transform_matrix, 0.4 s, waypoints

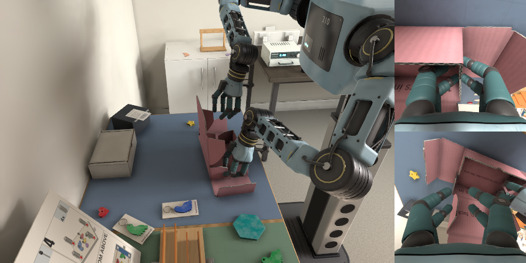R 374 -72 156, 30 6 -95, -41 91 -7, 28, tips 19 -22 131, 19 22 131, -19 24 131, -19 -24 131. L 369 107 27, 34 3 -94, -10 100 0, 0, tips 18 6 129, 19 -7 128, -19 -6 127, -19 7 127. Base. Camera 507 770 690, -4 -81 -59, -100 6 -2
right matrix: -0.863 -0.406 0.299 0.374 -0.409 0.911 0.057 -0.072 -0.296 -0.073 -0.952 0.156; gripper: 0.028; thumb: 0.019 -0.022 0.131; index: 0.019 0.022 0.131; middle: -0.019 0.024 0.131; ring: -0.019 -0.024 0.131
left matrix: -0.935 -0.098 0.340 0.369 -0.093 0.995 0.029 0.107 -0.342 -0.004 -0.940 0.027; gripper: 0.000; thumb: 0.018 0.006 0.129; index: 0.019 -0.007 0.128; middle: -0.019 -0.006 0.127; ring: -0.019 0.007 0.127
base: 0.000 0.000 0.000

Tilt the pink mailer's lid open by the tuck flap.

right matrix: -0.511 -0.847 0.149 0.384 -0.853 0.521 0.033 -0.047 -0.106 -0.110 -0.988 0.238; gripper: 0.030; thumb: 0.019 -0.023 0.131; index: 0.019 0.023 0.131
left matrix: -0.936 -0.098 0.337 0.368 -0.093 0.995 0.032 0.108 -0.338 -0.001 -0.941 0.019; thumb: 0.019 -0.006 0.123; index: 0.019 0.008 0.120; middle: -0.019 0.006 0.121; ring: -0.019 -0.005 0.121
base: 0.000 0.000 -0.001
